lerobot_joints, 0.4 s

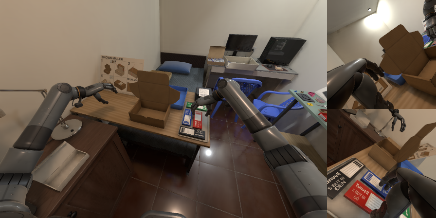R joints 47 38 -25 77 82 -84 -52, 649 -181 71, 0 0 -100, 18 98 0, 61, tips 17 8 124, 27 85 125, 6 86 125, -16 86 121. L joints 16 54 8 95 92 -55 -36, 649 379 166, 43 -31 -85, -69 50 -53, 66, tips 17 -6 124, 27 -88 125, 6 -88 124, -16 -88 121. Torso joints 623. Base. Head 5 42. Camera 134 8 555, 74 7 -67, 9 -100 0
{"right_j1.pos": 47.2, "right_j2.pos": 38.4, "right_j3.pos": -24.6, "right_j4.pos": 76.5, "right_j5.pos": 82.0, "right_j6.pos": -84.5, "right_j7.pos": -51.9, "right_grip.pos": 64, "right_thumb_x.pos": 17.0, "right_thumb_y.pos": 7.9, "right_thumb_z.pos": 123.6, "right_index_x.pos": 27.1, "right_index_y.pos": 85.4, "right_index_z.pos": 124.6, "right_middle_x.pos": 5.6, "right_middle_y.pos": 86.0, "right_middle_z.pos": 124.6, "right_ring_x.pos": -16.1, "right_ring_y.pos": 86.0, "right_ring_z.pos": 121.1, "left_j1.pos": 15.6, "left_j2.pos": 53.9, "left_j3.pos": 8.1, "left_j4.pos": 94.9, "left_j5.pos": 91.6, "left_j6.pos": -54.9, "left_j7.pos": -36.3, "left_grip.pos": 69, "left_thumb_x.pos": 16.9, "left_thumb_y.pos": -5.7, "left_thumb_z.pos": 123.8, "left_index_x.pos": 27.3, "left_index_y.pos": -87.7, "left_index_z.pos": 124.8, "left_middle_x.pos": 5.6, "left_middle_y.pos": -88.5, "left_middle_z.pos": 124.3, "left_ring_x.pos": -16.3, "left_ring_y.pos": -88.1, "left_ring_z.pos": 121.1, "t1.pos": 623.1, "forward.pos": 0.0, "left.pos": 0.0, "turn_left.pos": 0.0, "pan.pos": 5.1, "tilt.pos": 41.9}

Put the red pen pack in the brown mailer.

{"right_j1.pos": 46.0, "right_j2.pos": 37.8, "right_j3.pos": -24.9, "right_j4.pos": 75.3, "right_j5.pos": 81.6, "right_j6.pos": -83.3, "right_j7.pos": -53.9, "right_grip.pos": 67, "right_thumb_x.pos": 17.0, "right_thumb_y.pos": 6.0, "right_thumb_z.pos": 123.6, "right_index_x.pos": 27.1, "right_index_y.pos": 87.4, "right_index_z.pos": 124.7, "right_middle_x.pos": 5.6, "right_middle_y.pos": 87.0, "right_middle_z.pos": 124.6, "right_ring_x.pos": -16.1, "right_ring_y.pos": 87.0, "right_ring_z.pos": 121.1, "left_j1.pos": 15.4, "left_j2.pos": 53.8, "left_j3.pos": 8.2, "left_j4.pos": 95.2, "left_j5.pos": 91.4, "left_j6.pos": -54.7, "left_j7.pos": -36.1, "left_grip.pos": 69, "left_thumb_x.pos": 17.0, "left_thumb_y.pos": -4.9, "left_thumb_z.pos": 123.4, "left_index_x.pos": 27.5, "left_index_y.pos": -87.9, "left_index_z.pos": 124.8, "left_middle_x.pos": 5.6, "left_middle_y.pos": -87.9, "left_middle_z.pos": 124.1, "left_ring_x.pos": -16.4, "left_ring_y.pos": -87.9, "left_ring_z.pos": 121.1, "t1.pos": 623.0, "forward.pos": 0.0, "left.pos": 0.0, "turn_left.pos": 0.0, "pan.pos": 5.1, "tilt.pos": 41.9}
